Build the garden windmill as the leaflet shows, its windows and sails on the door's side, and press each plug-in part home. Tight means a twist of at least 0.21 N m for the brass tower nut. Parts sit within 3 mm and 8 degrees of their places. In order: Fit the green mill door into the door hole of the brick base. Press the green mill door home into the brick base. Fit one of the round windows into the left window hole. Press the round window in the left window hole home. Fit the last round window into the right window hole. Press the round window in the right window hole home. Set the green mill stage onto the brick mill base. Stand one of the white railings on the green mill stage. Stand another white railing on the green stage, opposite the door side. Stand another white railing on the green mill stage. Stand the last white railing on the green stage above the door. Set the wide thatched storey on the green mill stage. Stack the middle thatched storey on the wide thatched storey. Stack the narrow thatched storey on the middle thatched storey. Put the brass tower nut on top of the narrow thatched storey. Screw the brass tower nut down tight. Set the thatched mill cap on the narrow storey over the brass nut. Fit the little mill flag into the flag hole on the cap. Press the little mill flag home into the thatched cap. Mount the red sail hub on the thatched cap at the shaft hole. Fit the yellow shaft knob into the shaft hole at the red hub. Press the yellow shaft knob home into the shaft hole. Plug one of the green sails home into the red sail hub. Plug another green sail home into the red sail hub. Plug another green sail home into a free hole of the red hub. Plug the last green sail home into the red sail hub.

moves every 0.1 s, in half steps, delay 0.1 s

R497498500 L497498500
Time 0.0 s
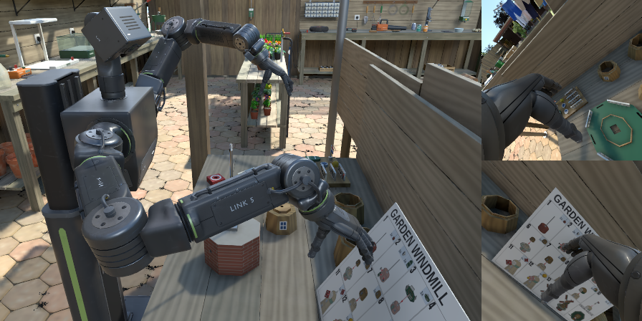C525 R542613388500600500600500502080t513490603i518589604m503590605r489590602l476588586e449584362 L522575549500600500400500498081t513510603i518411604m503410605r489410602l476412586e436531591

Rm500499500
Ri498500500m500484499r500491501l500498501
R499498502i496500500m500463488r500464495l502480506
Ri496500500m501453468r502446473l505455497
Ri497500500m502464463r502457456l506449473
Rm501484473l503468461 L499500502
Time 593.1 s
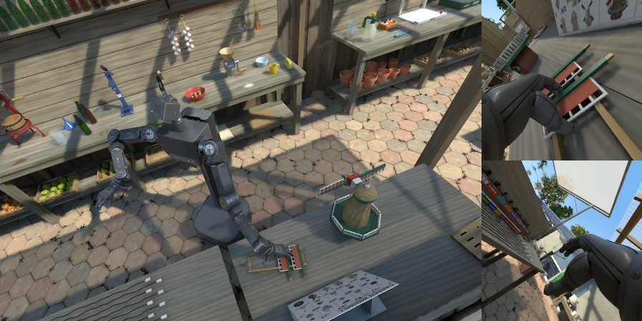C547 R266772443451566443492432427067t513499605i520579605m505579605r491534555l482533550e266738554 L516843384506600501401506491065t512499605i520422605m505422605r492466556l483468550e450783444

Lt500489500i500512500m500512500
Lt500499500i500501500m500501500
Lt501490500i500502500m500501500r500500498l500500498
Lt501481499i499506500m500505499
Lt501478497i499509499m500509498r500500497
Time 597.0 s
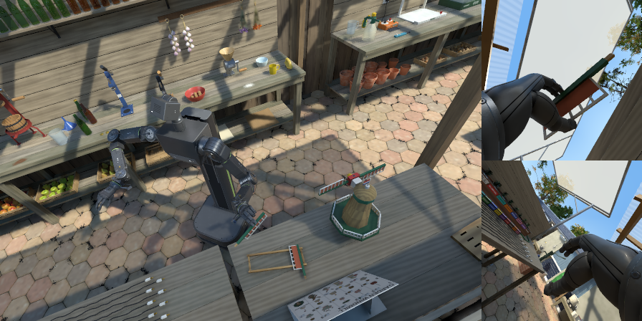C547 R266772443451566443492432427067t513499605i520579605m505579605r491534555l482533550e266739554 L488735381565499424526594521051t512493605i519429605m505429605r491464547l482465543e477791486

L474430501505538443500e557454505
L473432499507538442500
L476436500508538444500e475512450
L478438499508540444500
L478442501508540444500
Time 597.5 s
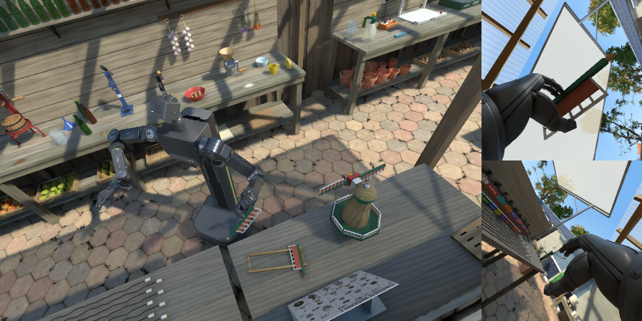C547 R266772443451566443492432427067t513499605i520579605m505579605r491534555l482533550e266739554 L481719380537480409566574511051t512493605i519429605m505429605r491464547l482465543e487783485

L477442502508542444500
L477444504509542446500
L477446504510542445500
L478450501510542445500
L475454498511542447500
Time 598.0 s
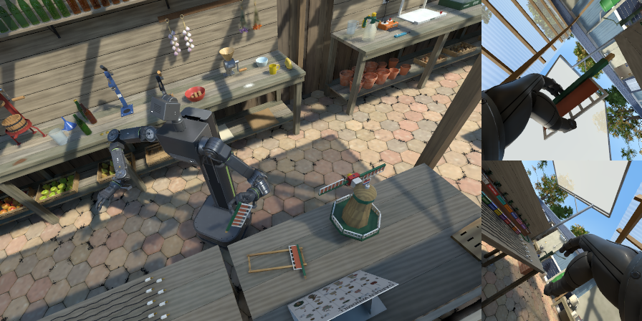C547 R266772443451566443492432428067t513499605i520579605m505579605r491534555l482533550e266739554 L475708379500479402591542491051t512493605i519429605m505429605r491464547l482465543e492775473

L477454497511542447500
L477456497512542449500
L480460500512536453500
L483466501509530461500
L490478502506518475500
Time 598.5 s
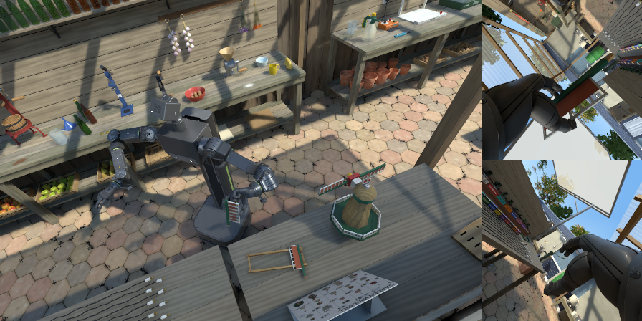C547 R266772443451566443492432427067t513499605i520579605m505579605r491534555l482533550e266739554 L469699378465494406593508465051t512493605i519429605m505429605r491464547l482465543e501752463

L495488502503510488500
hold
L499498503
hold
hold
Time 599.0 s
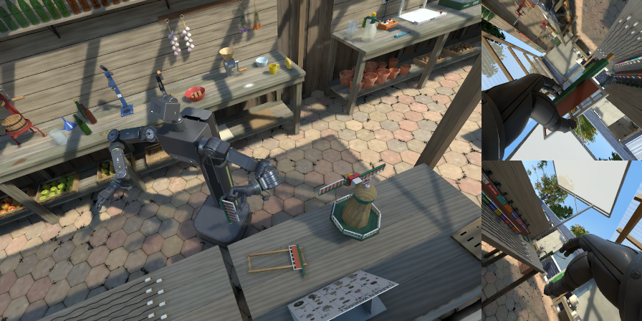C547 R266772443451566443492432427067t513499605i520579605m505579605r491534555l482533550e266739554 L467697378457501410590498457051t512493605i519429605m505429605r491464547l482465543e503743461

hold
hold
L500498504t502478497
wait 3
B501502503
B502506510
B504512521
B506519533
